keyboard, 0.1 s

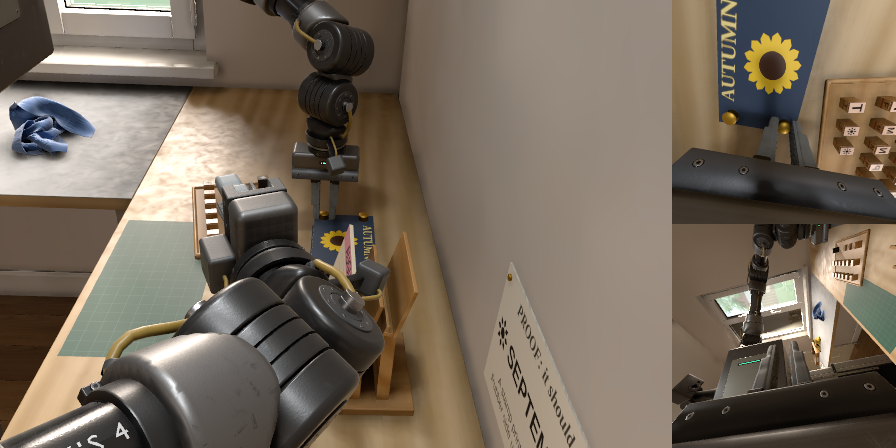R -86 285 483, -39 0 92, 0 100 0, 16. L 2 562 917, 0 100 0, -100 0 4, 17. Base. Camera 602, 2 54 84, 100 -4 0

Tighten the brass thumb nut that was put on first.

L> f1 e4 x17
